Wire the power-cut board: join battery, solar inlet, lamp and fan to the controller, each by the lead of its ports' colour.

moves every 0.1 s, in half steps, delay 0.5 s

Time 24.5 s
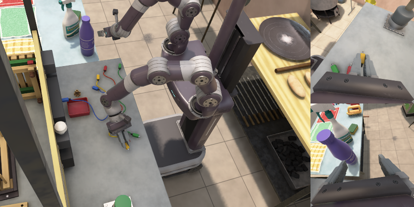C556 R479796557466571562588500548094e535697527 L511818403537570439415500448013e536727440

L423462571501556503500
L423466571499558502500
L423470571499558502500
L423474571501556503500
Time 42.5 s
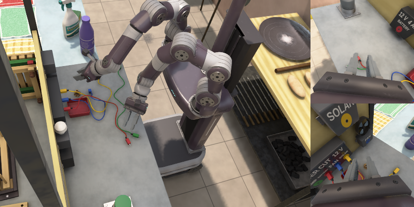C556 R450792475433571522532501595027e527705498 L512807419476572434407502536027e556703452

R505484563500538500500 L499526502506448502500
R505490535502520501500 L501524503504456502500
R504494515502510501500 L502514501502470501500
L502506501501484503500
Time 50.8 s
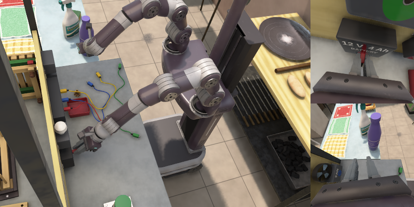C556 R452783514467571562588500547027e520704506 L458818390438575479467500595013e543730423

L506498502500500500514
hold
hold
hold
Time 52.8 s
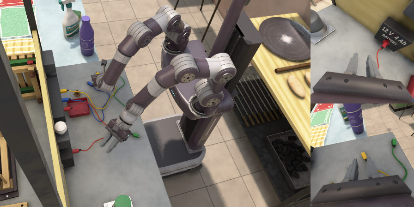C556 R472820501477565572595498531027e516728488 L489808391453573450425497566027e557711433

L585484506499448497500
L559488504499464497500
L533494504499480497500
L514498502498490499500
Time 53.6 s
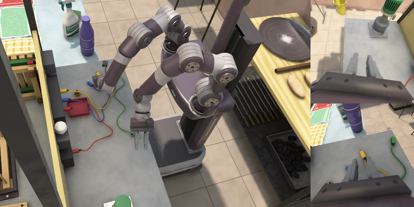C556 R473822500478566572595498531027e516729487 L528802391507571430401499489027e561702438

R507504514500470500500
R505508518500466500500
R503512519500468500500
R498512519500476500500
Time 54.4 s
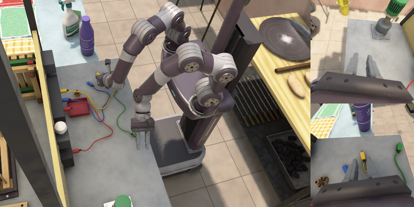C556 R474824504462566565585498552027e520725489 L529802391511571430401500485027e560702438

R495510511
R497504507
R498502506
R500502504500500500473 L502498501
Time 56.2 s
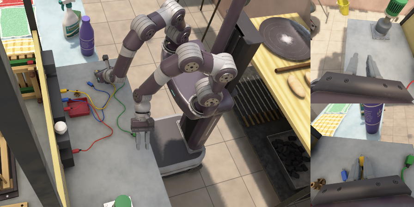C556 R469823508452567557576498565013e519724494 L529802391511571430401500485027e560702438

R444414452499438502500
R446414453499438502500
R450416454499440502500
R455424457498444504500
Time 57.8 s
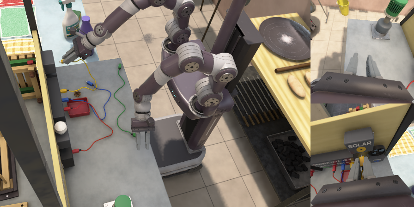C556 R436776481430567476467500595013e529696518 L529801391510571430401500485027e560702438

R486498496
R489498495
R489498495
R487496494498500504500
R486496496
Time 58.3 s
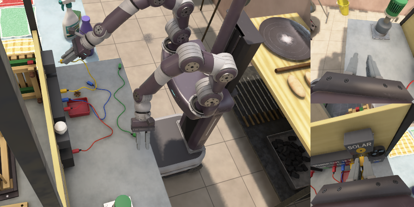C556 R435776481430567476468500595013e527697517 L529801391510571430401500485027e560702438

R488496497498500504500
hold
hold
hold
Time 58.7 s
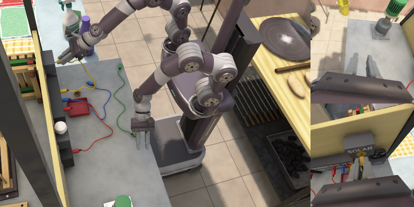C556 R432776480430567476468500595013e524697516 L529801391510571430401500485027e560702438

R479496493
R468496488498500506500
R470496489
R475496492
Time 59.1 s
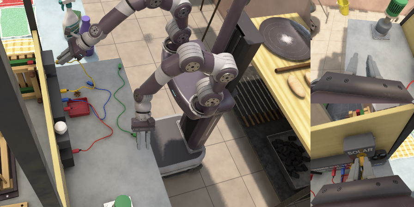C556 R431776480429566475467501594013e524698516 L530801391510571430401500485027e560702438

R474496491500502504500
hold
hold
hold
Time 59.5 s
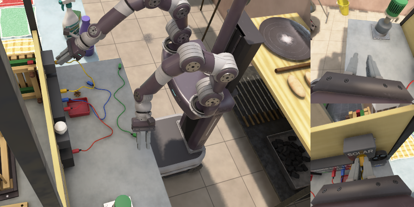C556 R429776479429566475467501594013e522699516 L530801391510571430401499485027e560702438

hold
R475496492
R491498496499500502500
R504498502500500500500
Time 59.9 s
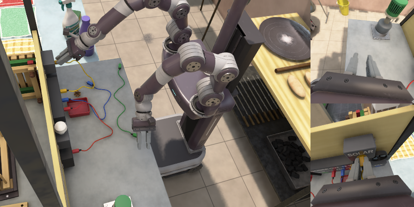C556 R429776479429566475467500595013e521698515 L530801391510571430401499485027e560702438

R508498501
R508498501500500500500
L506498502500500500500
L504498502
R508498501501500498514
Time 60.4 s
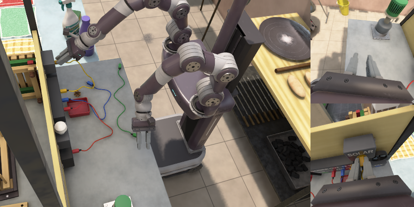C556 R429776479429566475467500595013e522698515 L530801391510571430401500485027e560702438

hold
R506498502
hold
R502500501 L500500500500500500506
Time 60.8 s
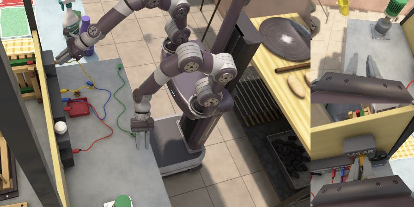C556 R429776479429566475468500595013e523698516 L529802391511571430401500485027e560702438

R514492504 L498502506500496500500
R526480509 L496504514500488500500
R540466519497506501500 L487512531500474500500
R546460531495512502500 L476524551500458500500
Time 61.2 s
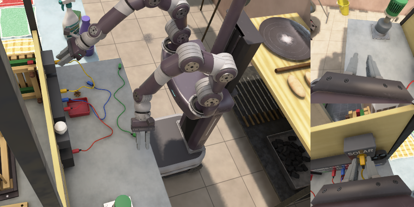C556 R430776479429566476468500595027e523697516 L529801391511571430401500485027e560702438

R534468543491528505500 L470532565499448497500
R517482555491544507500 L467538575499442497500
R512500562491554507500 L470542579500440500500
R517512566492560503500 L474546580501440503500
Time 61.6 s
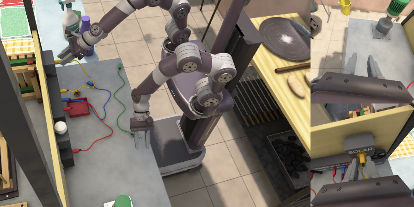C556 R432775480430567476468500595027e526695517 L529802392513571430402500482033e558703439

R526520566494562499500 L478546576501444503500
R536528563494564498500 L483542565501452503500
R546532559498564495500 L491528542501466503500
R555534554500564491500 L497516523501482503500
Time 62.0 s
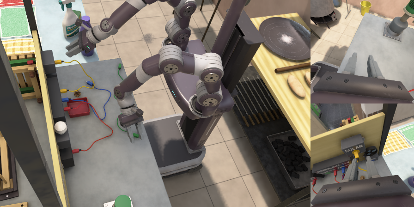C556 R440768489423563487487505599027e535690520 L522809406539570439415501447033e542713443

R564536549498562488500 L500506509502492501500
R570534545499562487500
R572530540500558485500
R566526533499552487500
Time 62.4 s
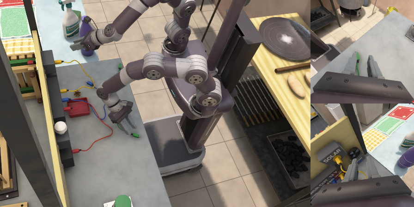C556 R444772503424562519531510594027e535691517 L517819422559570459443500418033e530727445

R547518522500536489500
R528510512501520494500
hold
hold
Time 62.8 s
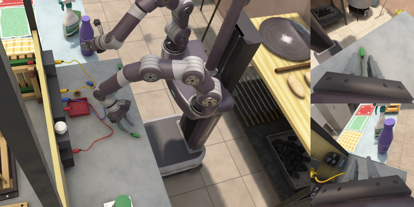C556 R458779514445568549571506570027e532693512 L516821425562570465451500413033e529730445

R503498499500502500500
hold
R502498501 L503500499
L511508496499502502500
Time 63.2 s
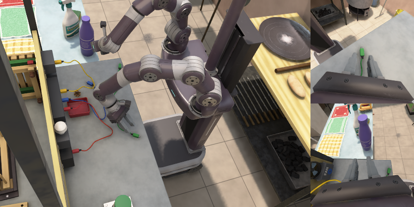C556 R468784519465571561587500549027e530694510 L516821425562570465451500413033e529730445

L519518491
L523522488500502500500
L523526486
L521522487500502500500
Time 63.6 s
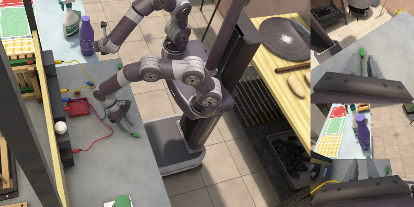C556 R468784519467571562588500547027e529695510 L516821425562570465451500413033e529730445

L519516491
L513510495
L508506497
L505504498
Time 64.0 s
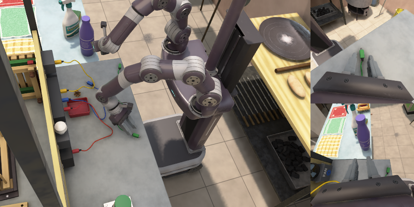C556 R468784519467571562588500547027e529695510 L519824424561571464450499413033e529731444

L504502500500500500467
hold
hold
R503498499
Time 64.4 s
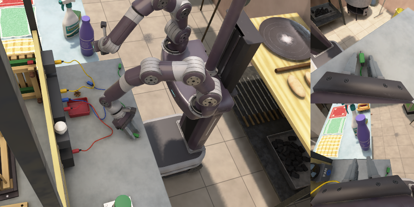C556 R468784519467571562588500547027e529695510 L523828421561570464449500414033e530732443

hold
hold
L501492498
L502482496500502500500
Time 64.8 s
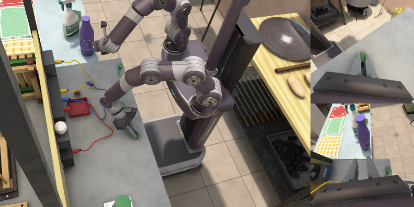C556 R468784519467571562588500547027e529695510 L524829421561570464449500414013e529732443

L494466493500510500500
L486454487500520500500
L474450480500536500500
L462452473499550502500
L454454469501556503500
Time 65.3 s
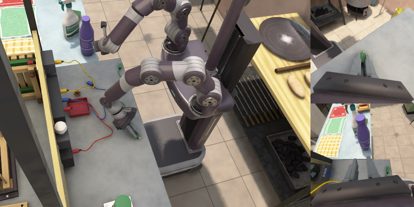C556 R468784519467571562588500547027e529695510 L523828421561571464449500414013e530732443

L452454470502556501500
L448456469500558500500
L447460471499558502500
L447462473499558502500
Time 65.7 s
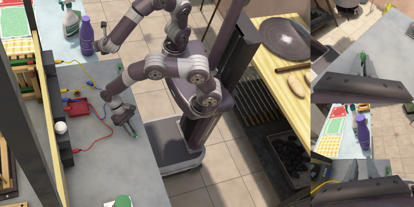C556 R468784519467571562588500547027e529695510 L519819417552571452432500426013e533725445

L446462474502560501500
L446464474502560501500
L445466476499558502500
L446466479499558502500
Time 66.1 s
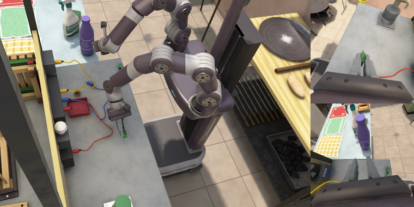C556 R468784519467571562588500547027e529695510 L508809410527572436408500461013e538717446

L448468480502558501500
L445468481502560501500
L445466481499560502500
L446466483499558502500
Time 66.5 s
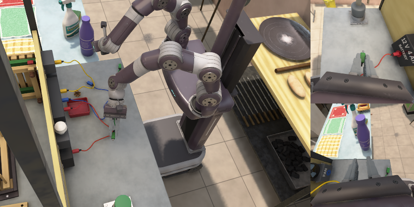C556 R468784519467571562588500547027e529695510 L495802405497573431400501505013e544710445

L447468486501558503500
L449468487500558504500
L451468488498558504500
L456470490498554504500
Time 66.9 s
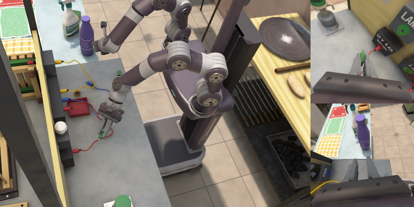C556 R468784519467571562588500547027e529695510 L483795400468573439412501547013e550704441

L465472491498546504500
L476480494500532504500
L488490497501516503500
L496494498499506502500
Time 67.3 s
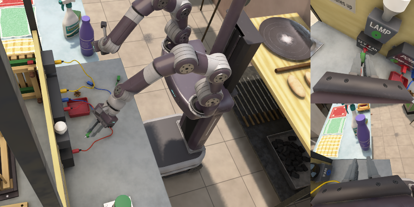C556 R468784519467571562588500547027e529695510 L471788397445572458440501580013e555701435

hold
hold
hold
hold
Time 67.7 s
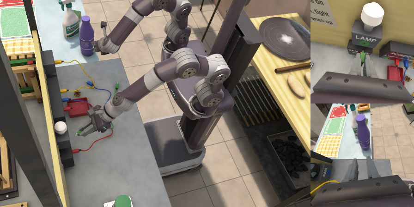C556 R468784519466571562588500547027e529695510 L465784396434571475465501594013e555700429

L494498498
L486498496
L483498495
L483496495
L486496496
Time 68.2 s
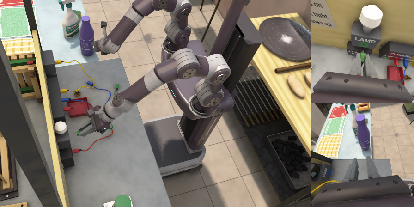C556 R468784519466571562588500547027e529695510 L464784395433570477468501595013e555701429

L488498497
L487496494499500502500
L487494494498500504500
L488494497
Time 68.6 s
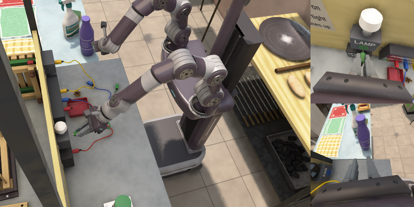C556 R468784519466571562588500547027e529695510 L461784394433571477468501595013e552700428

L490494498
hold
hold
L479494493499500506500
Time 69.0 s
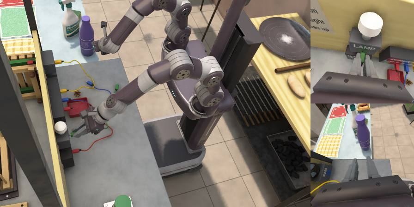C556 R468784519466571562588500547027e529695510 L458784393433571477468501595013e549700427

L467496490
L471496492
hold
L474496491
hold
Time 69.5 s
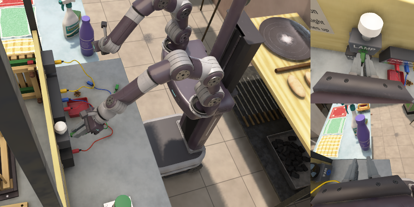C556 R468784519466571562588500547027e529695510 L458784393433570476468501595013e549701427

L474496491498500506500
hold
hold
L475496492
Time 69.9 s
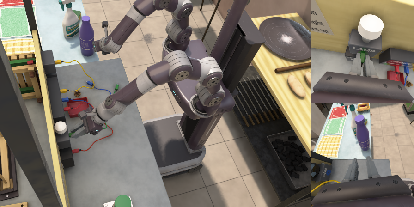C556 R469783519466571562588501547027e529695510 L457784393432570477467500595013e547702426

L490496498499500502500
L504496502500500500500
L507496503
L507496503500500500500
hold
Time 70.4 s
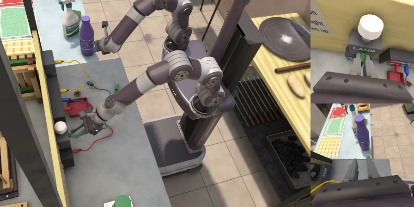C556 R469783519466571562588501547027e529695510 L457784393432570477467500595013e547702426

hold
L506498502500500500514
hold
hold
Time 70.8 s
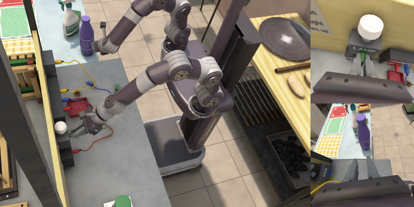C556 R467784519467571562588500547027e529695510 L457784393433570477467500595013e549701427

hold
R500500500 L504498502
R507506494500502500500 L511490505
R517514486500508500500 L525480508
